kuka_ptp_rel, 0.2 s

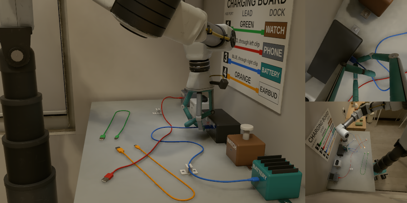R joints 46 52 -65 91 -121 75 47, 507 -268 9, 10 -2 -99, -98 18 -10, 37, tips 0 53 154, 10 4 171, -10 3 171. Torso joints 447. Base. Camera -8 -1017 362, 40 88 -27, 91 -41 0

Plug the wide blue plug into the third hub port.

PTP_REL {A1 0.00, A2 0.01, A3 0.00, A4 0.07, A5 -0.03, A6 0.03, A7 0.06}
GRIP(41.7)
SET_index({index_x 1.5, index_y 1.2, index_z 1.1})
SET_middle({middle_x -2.2, middle_y 1.2, middle_z 1.2})
